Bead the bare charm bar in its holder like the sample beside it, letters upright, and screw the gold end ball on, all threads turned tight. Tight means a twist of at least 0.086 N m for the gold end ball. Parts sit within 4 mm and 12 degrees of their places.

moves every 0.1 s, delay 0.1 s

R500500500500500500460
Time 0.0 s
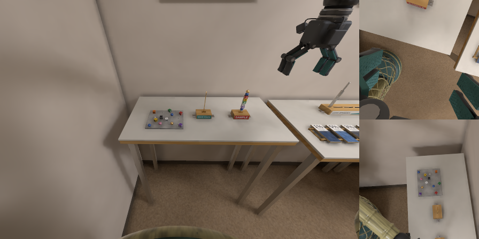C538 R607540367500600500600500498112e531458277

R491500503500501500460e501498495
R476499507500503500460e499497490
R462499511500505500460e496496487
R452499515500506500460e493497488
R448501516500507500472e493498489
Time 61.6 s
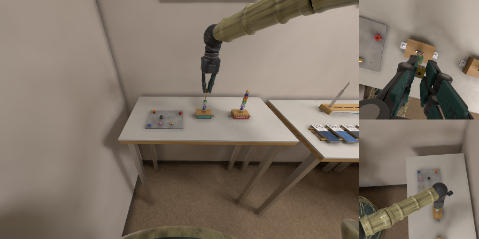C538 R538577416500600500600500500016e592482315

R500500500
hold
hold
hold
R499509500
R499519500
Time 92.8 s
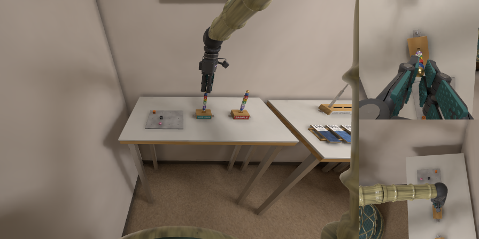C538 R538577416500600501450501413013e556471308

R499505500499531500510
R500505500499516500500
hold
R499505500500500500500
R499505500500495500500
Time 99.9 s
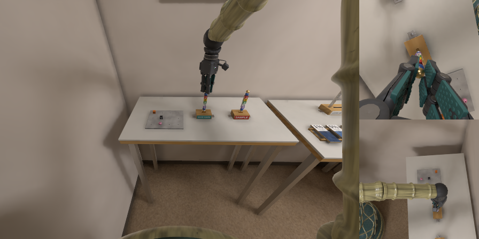C538 R538579416500600500431500428013e550471307

R500501499500509500500
hold
R500500500500499500500
R499500500500483500500e516500503
R499500500500461500500
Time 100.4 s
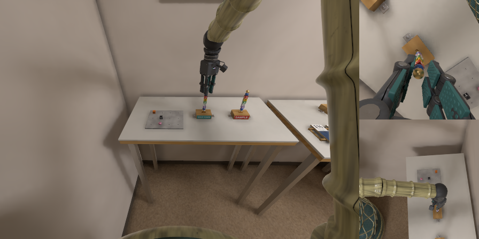C538 R538579416500600500420500441023e547471307

R501500500500448500500e542502505
R501499500500445500500
R499499500500445500500e544506506
R499499500500445500500
R500500500500445500500
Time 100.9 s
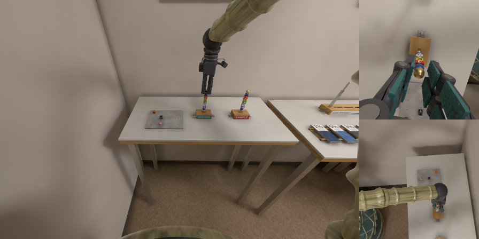C538 R538579416500600500493500400023e565473309

R500499500500445501500e542513508
R500499500500445501500
R501500500500445500500e538517509
R500500500500445500500
R499500500500445500500
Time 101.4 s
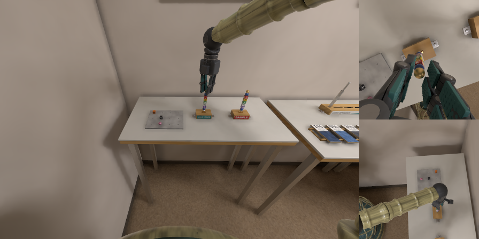C538 R538579416500600500587500451023e589482315

R499499500500445500500e531520509
R500500499500445500500
R501500500500445500500
R499500500500445500500e525522509
R499499500500445500500
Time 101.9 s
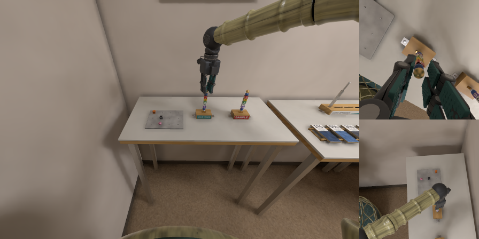C538 R538579416501600500586499550023e604493320

R500500500500445500500
R500500500500444500500e519522508
R500500499500445500500
R500500500500445500500e516521508
R500499500500446500500
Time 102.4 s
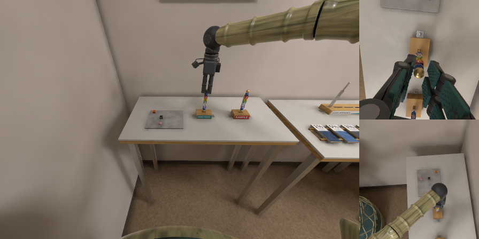C538 R538579416500600500511500599023e612501323

R499500500500445500500e513520508
R499500500500445500500
R500501500500446500500e510519507
R500499500500447500500
R500499500500453500500
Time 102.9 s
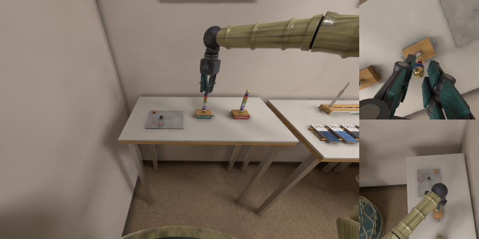C538 R538579416500600500415500553023e619513328

R499500499500464500500e506512504
R499500500500478500500
R500500500500491500500
hold
R499499499500500500477
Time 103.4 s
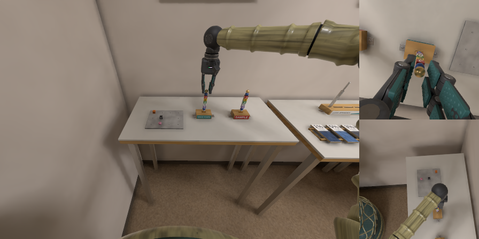C538 R538579416500600500400500509023e621517329

hold
R500500500
hold
hold
hold
R500500500500522500500
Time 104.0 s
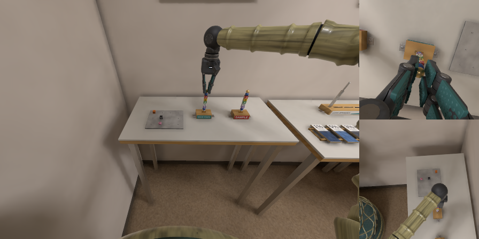C538 R538579416500600500400500509013e621517329

R499500500500544500500e494487496
R499500500500553500500
R499500500500554500500e491483494
R499501500500555500500
R499501500500556500500e489482494
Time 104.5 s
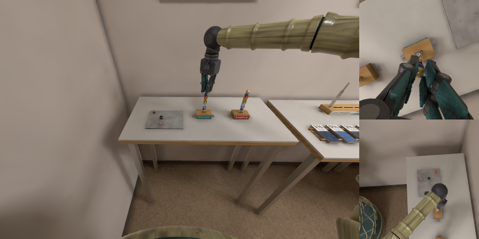C538 R538579416500600500440500580013e617508326

R500501500500555500500
R500501500499555500500e487482493
R499501500499555500500
R499501500499555500500e483481493
R499501500500555499500
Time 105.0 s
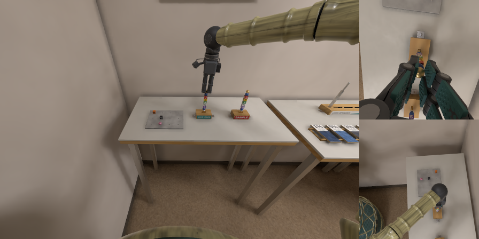C538 R538579416499600500528500596013e611500323

R499501499500555499500e481480492
R499501499500555500500
R500501500500555500500
R500502500499555500500e475481492
R499502500499555500500
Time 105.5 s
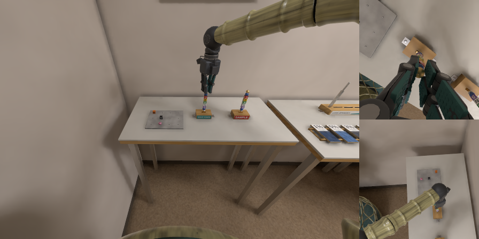C538 R538579416500600500599500515013e597487317

R499502500500555500500e470481492
R499502500500555500500
R499502500499555499500e466483492
R499502500499555499500
R499503500499555500500
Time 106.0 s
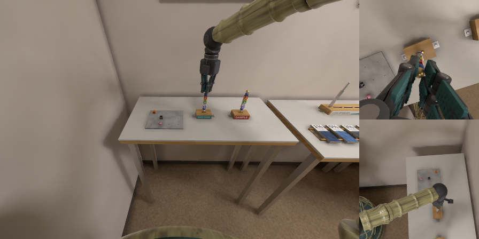C538 R538579416500600500571500430013e584479314

R499503500500555500500e462488493
R499503500500555499500
R500503500499555499500e458492494
R499503500499555499500
R499503500500554499500e457497495
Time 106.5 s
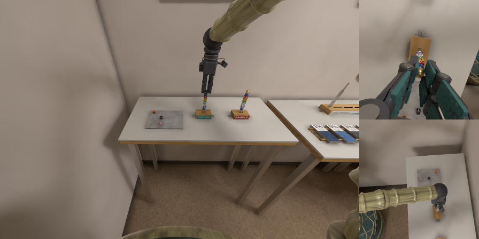C538 R538579416500600500466500406013e558472309

R499503500500545500500
R499503500500532500510
R500503500499518500500
hold
R499501500
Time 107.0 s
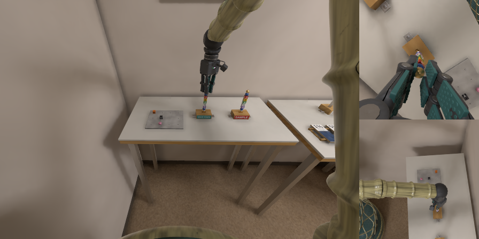C538 R538579416500600500418500443023e547471307

R499500499501497499500
R499499499501479500500
R499499500500458500500e534500504
R501500500500447500500
R501500500500445500500e544505506
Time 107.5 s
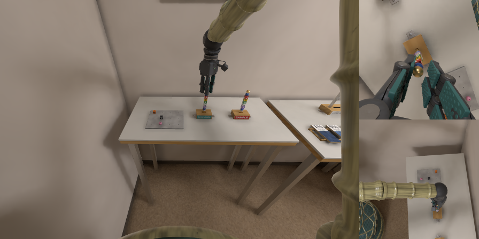C538 R538579416500600500439500420023e554471308

R499499499500445500500
R499499500500445500500
R500500500500445501500e542512509
R500500500500445501500
R501499500500446500500e539517509
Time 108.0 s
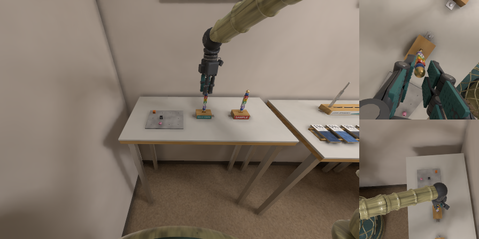C538 R538579416500600500538500407023e576475311

R500499500500445500500
R500500500500445500500
R500500500500445500500e532519510
R499499500500445500500
R500500500500445500500
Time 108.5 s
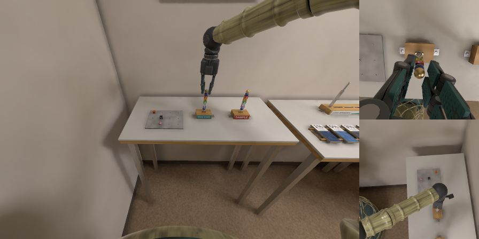C538 R538579416500600500600500495023e598487318

R500500500500445500500e526522509
R499499500500445500500
R500500500500446500500e522522509
R500500500500445500500
R500500500500445500500
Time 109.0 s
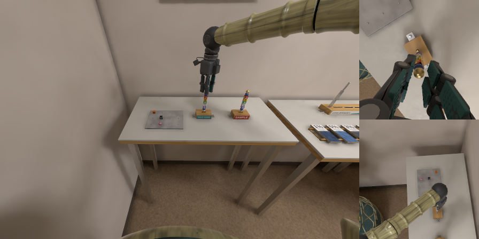C538 R538579416500600500556500583023e610498322

R500500500500445500500e516521508
R500500499500445500500
R500500500500445500500e514521507
R499500500500445500500
R499500500500445500500e511519507
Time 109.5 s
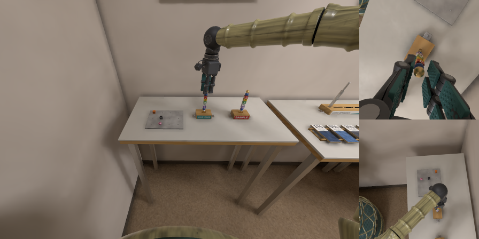C538 R538579416500600500457500591023e617509326

R500499500500446500500
R501500499500448500500e509517506
R500500500500456500500
R499500500500466500500
R499500500500480500500
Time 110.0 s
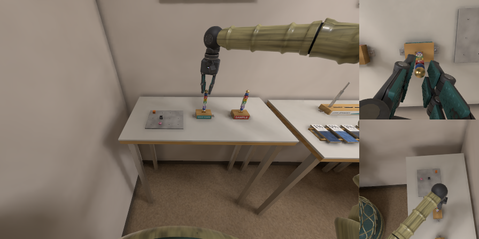C538 R538579416500600500402500521023e621516329

hold
hold
R500499500500500500477
hold
hold
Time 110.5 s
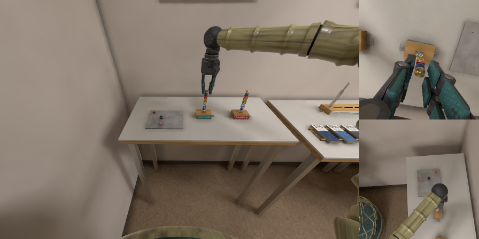C538 R538579416500600500400500509022e621517329

hold
hold
hold
R499500499500522500500e498496499
R499500499500544500500
R499500500500552500500e493485495
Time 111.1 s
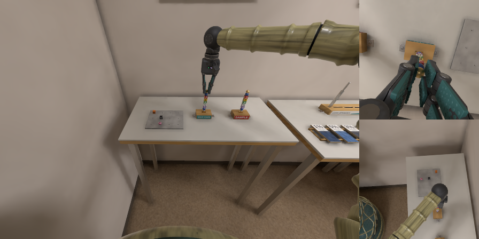C538 R538579416500600500402500522013e621516329

R499500500500552500500
R499500500500553500500e490484494
R499500500500554500500
R499500500500555500500e489482493
R499500500500555500500
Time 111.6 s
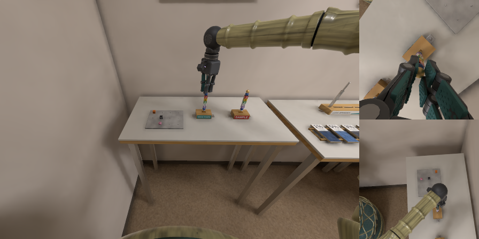C538 R538579416500600500465500594013e616507326

R499500500500555500500e486481493
R500501499500555500500
R500501500499555500500e483481493
R500501500499555500500
R499501500499555500500e479480492
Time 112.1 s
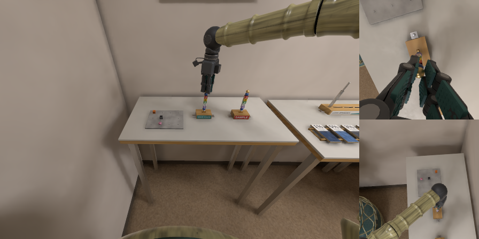C538 R538579416500600500562500578013e608497322

R499501500500556499500
R499501500500556499500e476480492
R499501500500555500500
R500501500500554500500
R500502499499555500500e468481491
